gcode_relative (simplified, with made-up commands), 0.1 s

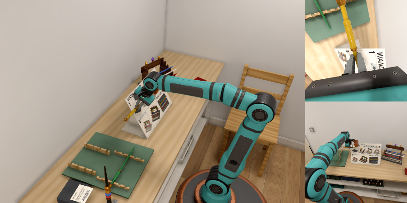R 603 6 1009, 41 -1 -91, 91 -3 41, 9. Camera -17 1121 2004, 34 -72 -60, -90 -44 2

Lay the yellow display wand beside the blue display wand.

G91 G1 X8.2 Y-20.4 Z10.4 A0.0 B-0.2 C-0.6 S0.4
